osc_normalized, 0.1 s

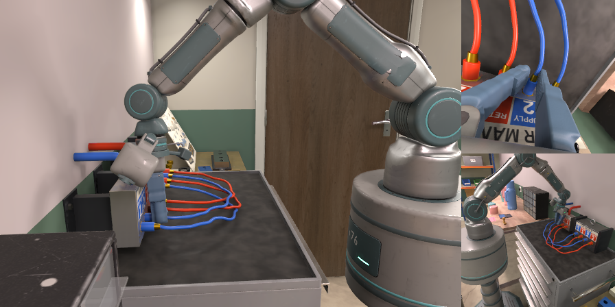R 620 -21 1017, -6 14 -99, -5 99 14, 17. Camera 568 707 1336, -14 -96 -24, -99 14 0

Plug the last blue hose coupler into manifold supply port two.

[-0.015, -0.001, 0.001, 0.000, 0.000, 0.000, 0.78]
